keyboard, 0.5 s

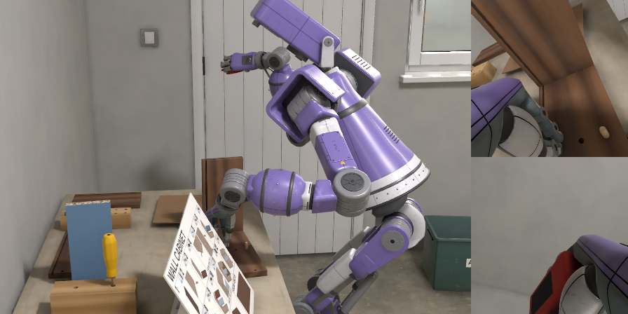R -14 400 2425, -34 34 88, -94 -17 -30, 35, tips 3 22 122, 21 69 125, 5 75 126, -14 65 122. L -36 748 1633, 4 100 -2, 50 -4 -86, 0, tips 15 -38 125, 24 -50 126, 6 -54 125, -10 -41 62. Base. Camera 791, 0 29 96, 100 1 0

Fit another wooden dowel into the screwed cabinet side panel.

R> x15 L> z15 thumb 0 5 0 index -1 -4 0 middle 0 -4 0 ring 0 1 2
